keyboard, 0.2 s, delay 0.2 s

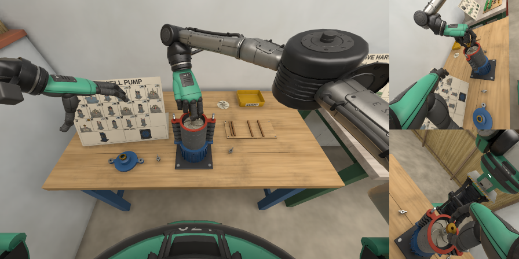R -6 349 352, -1 100 0, 32 0 -95, 19, tips 14 31 124, 24 66 125, 6 63 125, -10 43 56, -22 42 51. L -271 302 291, 0 100 -1, -70 0 -71, 96, tips 15 36 106, 21 -130 107, 4 -130 108, -13 -131 105, -30 -123 86. Base. Head 0 49. Camera 621, 0 78 62, 100 0 0

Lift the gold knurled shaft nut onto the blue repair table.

R> d26 r12 s5 e9 x15 L> d28 f6 w6 i1 q5 thumb 0 -9 7 index 0 10 8 middle 0 9 8 ring 0 9 8 little 2 9 10
